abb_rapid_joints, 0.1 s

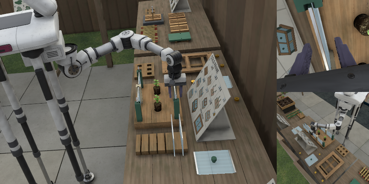R joints -20 97 92 87 82 89 38, 756 -231 132, -1 0 -100, -96 26 1, 44. Torso joints 613. Base. Camera 363 -1466 1058, 13 82 -56, 97 -23 -11
MoveAbsJ [-19.7,97.5,91.8,87.4,82.1,89.0,37.7], vmax, fine, tool0;
g_MoveTo 43.9;
Set_torso [613.4];
Set_base [0.0,0.0,0.0];

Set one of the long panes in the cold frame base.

MoveAbsJ [-19.7,97.9,91.4,87.4,81.7,89.4,37.7], vmax, fine, tool0;
Set_base [-0.1,0.1,0.0];
